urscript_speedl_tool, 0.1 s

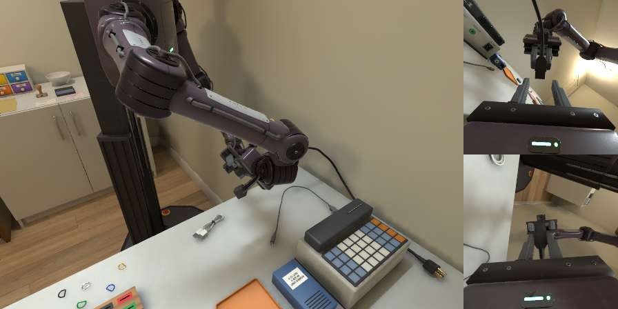R 31 477 642, -32 55 77, -64 -73 25, 25. L 5 513 688, 3 -35 -94, -64 -72 25, 44. Camera 617, -1 55 83, 100 2 0

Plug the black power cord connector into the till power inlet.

speedl(in_tool([0.003, 0.005, 0.001, 0.02, 0.47, -0.03]), a=5) # right
rq_move(255) # right
speedl(in_tool([-0.005, -0.001, 0.066, 0.00, 0.00, 0.00]), a=5) # left
rq_move(152) # left
